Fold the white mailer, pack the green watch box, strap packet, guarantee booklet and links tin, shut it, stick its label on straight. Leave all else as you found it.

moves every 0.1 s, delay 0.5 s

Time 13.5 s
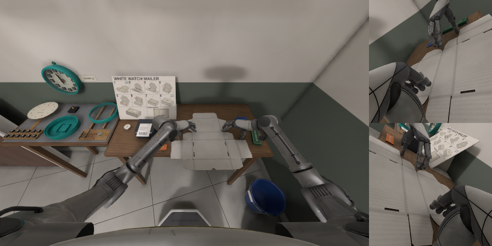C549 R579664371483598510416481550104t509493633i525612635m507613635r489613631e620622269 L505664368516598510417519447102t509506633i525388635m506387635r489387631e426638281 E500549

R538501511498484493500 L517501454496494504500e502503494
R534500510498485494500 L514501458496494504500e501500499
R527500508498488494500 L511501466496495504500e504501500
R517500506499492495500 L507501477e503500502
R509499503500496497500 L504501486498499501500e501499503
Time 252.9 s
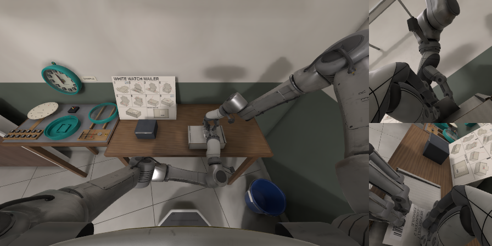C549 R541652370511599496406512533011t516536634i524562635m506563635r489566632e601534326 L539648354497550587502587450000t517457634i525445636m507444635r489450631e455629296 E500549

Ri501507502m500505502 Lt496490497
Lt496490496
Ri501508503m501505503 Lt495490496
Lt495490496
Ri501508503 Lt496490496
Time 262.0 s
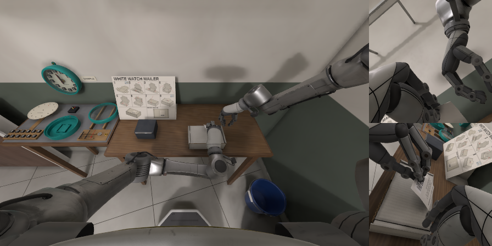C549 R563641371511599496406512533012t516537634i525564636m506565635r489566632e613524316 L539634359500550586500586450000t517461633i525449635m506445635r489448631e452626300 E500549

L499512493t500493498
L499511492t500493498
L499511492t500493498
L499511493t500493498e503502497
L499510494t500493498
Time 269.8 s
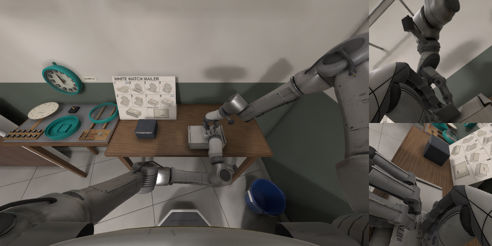C549 R540652369510599496406511533009t516537634i525561635m507563635r489566632e602535326 L540647355491550586505586450018t515469634i524435636m506435635r489434631e459631293 E500549

Ri501513503m500509503
Ri500514503
Rm501509504 Lt500499500
Lt500498500
Ri501513504
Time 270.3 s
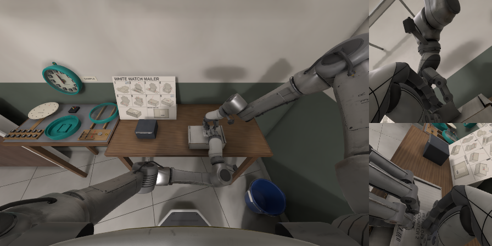C549 R540652370510599496406511533010t516537634i525563635m506563635r489566632e602535327 L540647355492550586505587450015t516466634i524435636m506435635r489434631e459631293 E500549

Ri501513504
Ri502513504 L499500501
Ri502514503m500509504 L499501502
hold
L500500501
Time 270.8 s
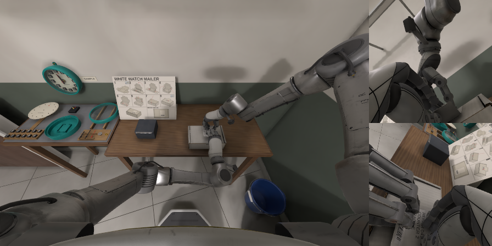C549 R541652370510599496406511533011t516537634i524564635m506564635r489566632e602535327 L540647355491550586505586450014t516465634i524435636m506435635r489434631e459631293 E500549

Ri502515503
hold
L499500498
L499499496
Ri503515503 L499499495
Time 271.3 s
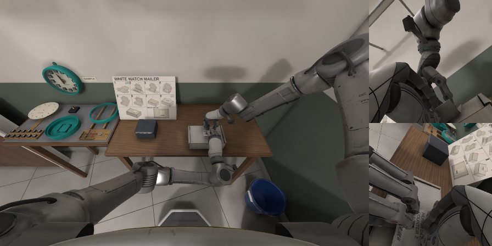C549 R540651371510599497406511533011t516537634i524564635m507565635r489566632e602535327 L540648355491550586505586450013t516464634i524435636m506435635r489434631e459631293 E500549

L499499494
Ri503516502 L499499494
L500499494
L500500494
Ri502515503 L499500494
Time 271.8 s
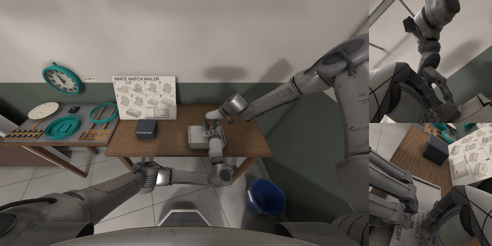C549 R541651371510599497406511533011t516537634i524564635m507565635r489566632e602535327 L540647354491550586505586450013t516464634i524435636m506435635r489434631e459632293 E500549

L499499494
L499499495e501499501
Ri502514504
Ri502513504 L499500498
L499500499
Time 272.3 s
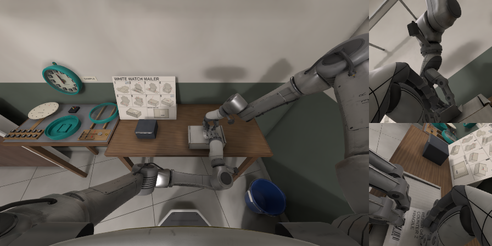C549 R541652371510599497406511533012t516537634i525566635m507565635r489566632e602535327 L540647351492550586505586450013t516464634i524435636m506435635r489434631e459632291 E500549

hold
hold
R501509500 L496501492i500499500m500499500
R501508500 L493503483t500501500i500498500m500498500r500499500
R500507501 L489505480
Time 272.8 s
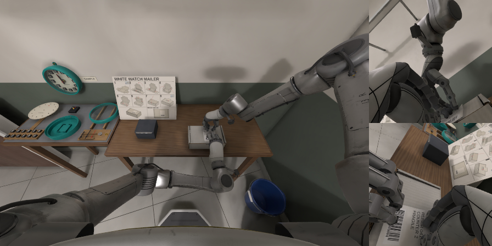C549 R541652371510599497406511533012t516537634i525565636m506565636r489566632e602535327 L540647349491550586505586450013t516464634i524435636m506435635r489434631e459632291 E500549

R500506502 L488506483500501500500e488509489
R500506503i501513502m501507502 L485509487500502500500e482511486
R500506503 L483511492500503500500e479509489
R500506503 L481514496501504500500e476505496
Ri501511501m500506502 L481516499501504500500e477502500
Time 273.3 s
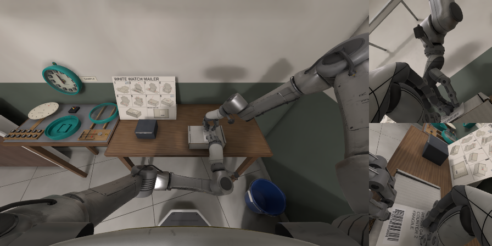C549 R540651371510599496406511533013t516537634i525565636m506566636r489566632e602535327 L539647345492550586505586450014t516465634i524434635m507434635r489434631e457634290 E500549

Rm500505502 L484516502500504499500
L488514504
Ri501509502m500504502 L493512504500502500500
Ri500508502 L496509504
Ri500507502 L498507504
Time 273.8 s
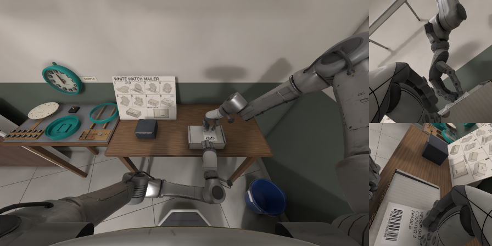C549 R540651371510599496406511533014t516537634i525567636m507567636r489566632e601535327 L531652339495550586502587450016t516465634i524433636m507433635r489433631e448638285 E500549

Rm499503502 L499504503
Ri501506502
Ri501505502
Rm500503502 Li501499500
Ri500505502m500502502
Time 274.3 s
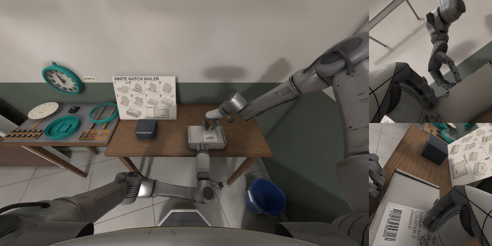C549 R541651371510599496406511533014t516537634i525568635m507566635r489566632e601535327 L526659341499550587500587450016t516465634i524433636m507433635r489433631e442638284 E500549

Ri500504502
R501506496
R501506493
R501506489i501504501m501502501
R501506487
R502506486i501503500 Li500498501m500500501
R502505486i501503500m501501500
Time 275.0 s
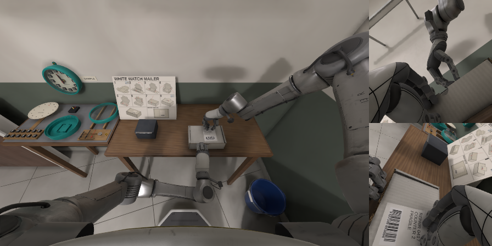C549 R540651371510599497406511533013t516537634i525566636m506566636r489566632e602534327 L526660341499550587500587450015t516465634i525434635m507433635r489433631e442638284 E500549

R501505486
R500505487i501502500m500501500
R500505486 Li500497501m500499500
R501504486i501502501
R501503486
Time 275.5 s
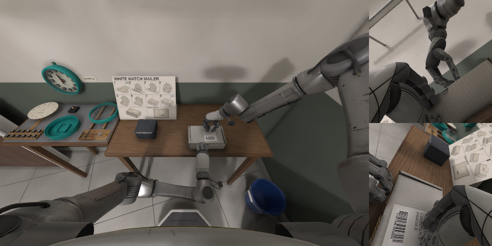C549 R541651367511599497407511534013t516537634i525567636m507566636r489566632e604534325 L526660341499550587500587450015t516465634i525434635m506434635r489433631e442638284 E500549

R501503487i501501501
R500503487 Li501497501
R500503487
R500503487
R500503488m500501500
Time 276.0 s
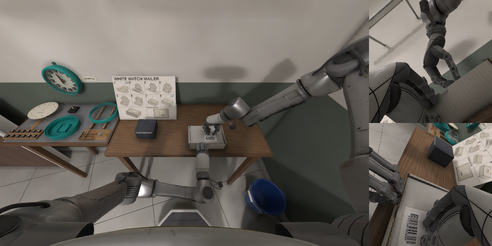C549 R541652362511599497407511534013t516537634i525566635m507565635r489566632e606534324 L526660341499550587500587450015t516465634i524434635m506433635r489433631e442638284 E500549

R500503488 Li501496501
R500503488
R500502490m500500501
R500502492
hold
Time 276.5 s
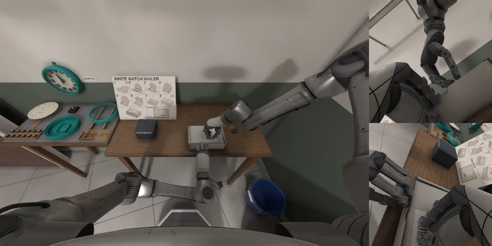C549 R541652356511599497407511534012t516537634i525565635m507565635r489566632e609534322 L526660341499550587500587450015t516465634i525434635m506433635r489433631e442638284 E500549

R500502497
Li500495501
hold
R501502498
hold
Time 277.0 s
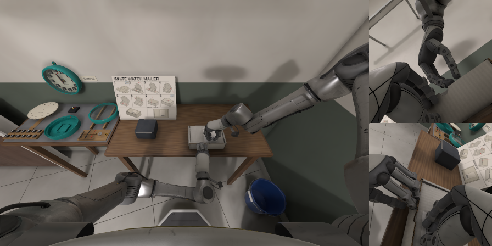C549 R541652352511599497406511534012t516537634i525564635m506564635r489566632e611534321 L526660341499550587500587450015t516465634i525434636m506433635r489433631e442638284 E500549

L499500500
Rm500501500
R500501498
R502496499 L499499499
R504490499t500499500i500504500m500502500r500501500 L499498498
R509485500i499502500m500501500 L498496494i501497500
R514484500t500498500i499500499m500501500 L496494489t500501501m500499500r500499500
R520484502t499497500i500501500m500502500r500503500 L491491486t500501500i500501499
R526485503i500500499r500502500 L486487486t500502500m500498500r500497500
R529485504t499495500i500504500m500505500r500505500 L479484488t500503500i499500500m500497500r500497500e479497503
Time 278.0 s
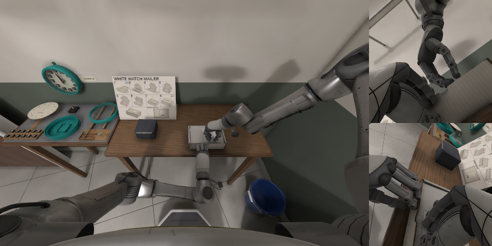C549 R541651352511599496406512533013t516537634i526566636m507565635r489566632e611532320 L526660340499550587500587450017t516465634i525431636m506433635r489433631e442638283 E500549

R531486504t500498500i500501500m500502500r500501500 L472483491t500502500i499500500m500498500e472498499
R531486504t499496500i500504500m500504500r500504500 L467481493t499505500i500497500m500496500r500496500
R531485504t500499500i500501500m500501500r500501500 L464481494t500502500i500499500m500499500r500499500
R532485504t499495500i500505500m500505500r500505500e513493485 L463480495t499504500i500496500m500496500r500496500
R531486504t500499500i500501500m500501500r500501500e514496485 L464481496t500501500i500499500m500499500r500499500e464497488
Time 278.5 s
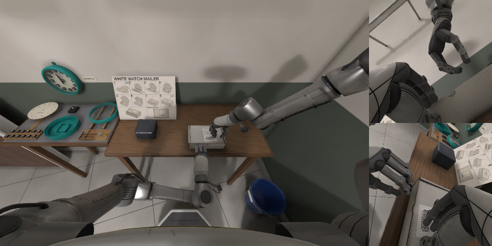C549 R552643353511599496406512533019t516533634i525568635m507568635r489569632e616524314 L522656335500550587500587450019t516467634i525430635m506432635r489431631e435639283 E500549

R530488503t499496500i500504500m500504500r500504500e512498486 L467482496t499504500i500496500m500496500r500496500e467498485
R525488503t499495500i500505500m500505500r500505500e509498489 L471485495t499506500i500494500m500494500r500494500e472496491
R516491502e507499492 L479489497m500495500
R509494501e504501496 L487493498i500497500
R504497500e501502500 L494496499t500501500r500499500
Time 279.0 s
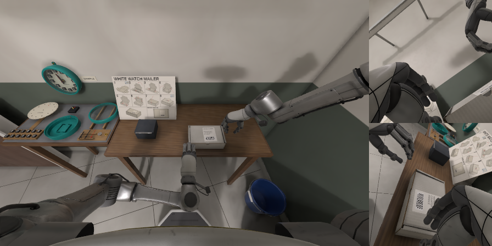C549 R567637355511599497406511533026t515530634i525572635m507572635r489572632e622519307 L507647332500550586500586450026t515471634i525428636m507428635r489428631e420637282 E500549

Re500502501
R499499499
L499500499
hold
hold
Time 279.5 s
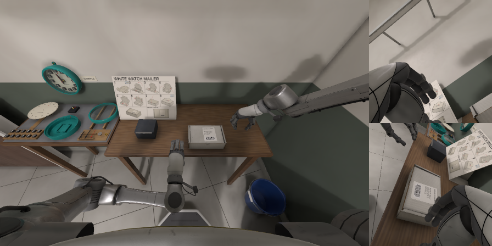C549 R578632357511599496406512533039t514523634i525578635m507579636r489579632e628518300 L494640331500550586500586450039t514477634i525421636m507422636r489421631e407634278 E500549

hold
L499500498
R498499499
hold
L499499499
hold
R493501501t500501500m500499500r500498500
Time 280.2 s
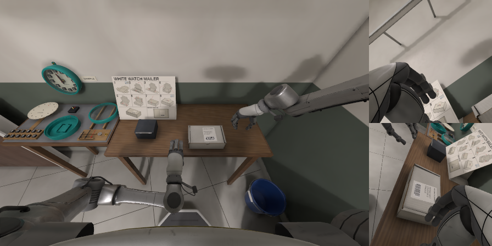C549 R578632357511599496406512533039t514523634i525578635m507579636r489579632e628518300 L494640331499550587500587450040t514477634i525421636m507422636r489420631e407635277 E500549

R480506506t500506499i500498499m500498499e492512514
R470511511t500502500i500499500m500498500e489518520
R466512513t501504500i500496500m500495500r500496500e487520522
R467511513t500503500r500494500e484517522
R467512511i500496500m500495500e482517522
R467511511t501503500i500496500m500495500r500494500
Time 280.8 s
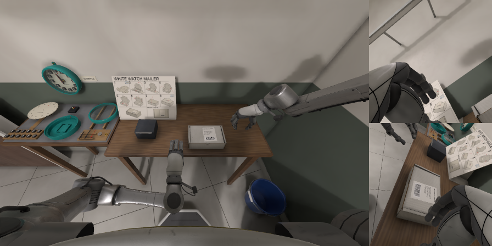C549 R576633358511599496406512533039t514523634i525578635m507578635r489578632e626520303 L494640330499550587500587450040t514477634i525421636m507422636r489420631e407635277 E500549

R468511511t500503500i500496500m500495500
R468511511i500496500m500495500r500495500
R470513510t500503500i500496500m500495500
R473513508501501500500t500503500i500496500
R478513505t501503500i500496500
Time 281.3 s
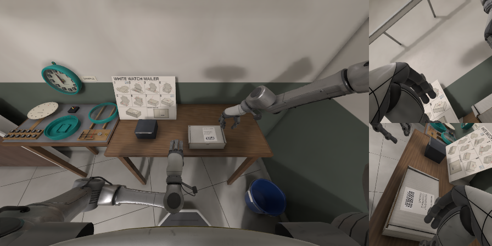C549 R560640364512599495407512533028t515529634i525573635m507572635r489572632e618528314 L494640330499550587500587450040t514477634i525421636m507422636r489420631e407635277 E500549

R484513502t501504500
R490512500m500499500
R494510499t500500501m500501500
R497507498t500499500m500500499
R499504498t500501500m500501500
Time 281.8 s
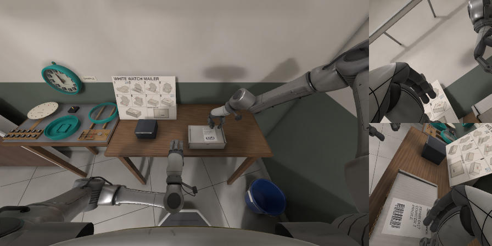C549 R545646370512599496407512534017t516533634i525567635m507565635r489566632e607534323 L494640330499550587500587450040t514477634i525421636m507422636r489420631e407635277 E500549

R500504498t500501500
hold
Ri501502501
Ri501503502
hold
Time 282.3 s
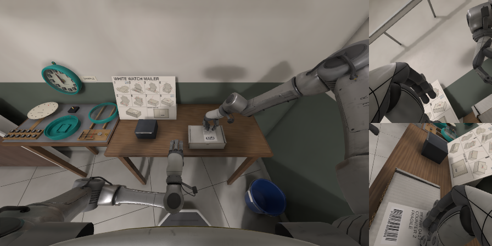C549 R541651371511599496407512534013t516535635i525564635m506564635r489566632e605538325 L494640330499550587500587450040t514477634i525421636m507422636r489420631e407635277 E500549

Ri501504502m500503502
Ri501505502
hold
Ri501506502
Rm500503502
R502501498i501507502
R504495497
R508489497t500499500i501508501m500504501r500501500
R513484496i500503500m500502500
